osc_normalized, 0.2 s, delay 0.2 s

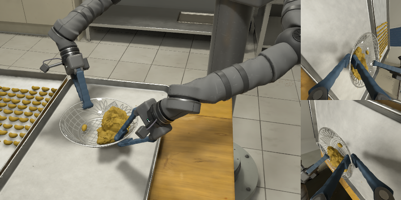R 684 -96 60, 19 62 -76, -23 -72 -65, 2. L 717 110 60, 32 -62 -72, -4 -76 64, 2. Camera 1169 659 708, -59 -56 -58, -69 72 0

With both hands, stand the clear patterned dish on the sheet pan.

[-0.001, -0.002, -0.021, 0.000, 0.000, 0.000, 1.00, -0.003, -0.004, -0.023, 0.000, 0.000, 0.000, 1.00]
